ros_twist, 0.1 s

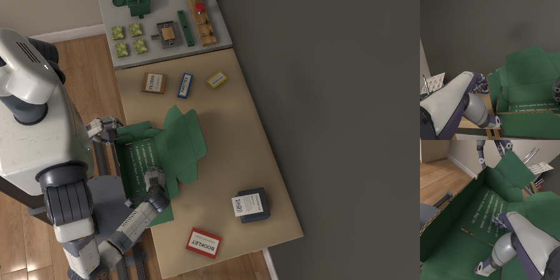R 280 -84 795, 1 3 -100, 13 99 3, 96, tips 15 -12 122, 21 106 124, 4 106 126, -13 107 121, -28 104 102. L 201 152 874, 76 -21 -61, -65 -31 -70, 73, tips 14 -3 124, 21 -91 125, 4 -91 125, -13 -91 122, -27 -89 109. Base. Camera 258 -514 2268, 20 34 -92, 94 -35 8

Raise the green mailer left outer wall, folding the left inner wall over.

right_twist: {linear: {x: 0.000, y: 0.000, z: 0.000}, angular: {x: 0.00, y: 0.00, z: 0.00}}
right_gripper: {position: 0.088}
right_thumb: {thumb_x: 0.000, thumb_y: 0.000, thumb_z: 0.000}
right_index: {index_x: 0.000, index_y: 0.000, index_z: 0.000}
right_middle: {middle_x: 0.000, middle_y: 0.000, middle_z: 0.000}
right_ring: {ring_x: 0.000, ring_y: 0.000, ring_z: 0.000}
right_little: {little_x: 0.000, little_y: 0.000, little_z: 0.000}
left_twist: {linear: {x: 0.038, y: -0.023, z: -0.002}, angular: {x: 0.20, y: -0.03, z: -0.37}}
left_gripper: {position: 0.072}
left_thumb: {thumb_x: 0.009, thumb_y: 0.005, thumb_z: -0.001}
left_index: {index_x: 0.000, index_y: 0.000, index_z: 0.000}
left_middle: {middle_x: 0.000, middle_y: 0.000, middle_z: 0.000}
left_ring: {ring_x: 0.000, ring_y: 0.000, ring_z: 0.000}
left_little: {little_x: 0.000, little_y: 0.000, little_z: 0.000}
cmd_vel: {linear: {x: 0.000, y: 0.000}, angular: {z: 0.00}}
